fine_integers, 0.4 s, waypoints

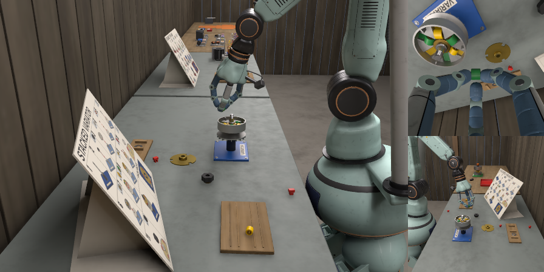R 309 -89 176, 30 -16 -94, 84 51 18, 11, tips 0 -15 146, 13 7 146, -9 6 145. Base. Camera 306 1012 512, 5 -93 -37, -100 -5 0
30855,-8946,17641,14013,24241,157,1117,0,-1516,14606,1310,698,14590,-919,558,14499,0,0,0

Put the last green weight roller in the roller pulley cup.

29860,-15416,16222,13851,23905,-44,778,0,-1296,14508,1126,384,14447,-923,569,14496,-59,-63,-8
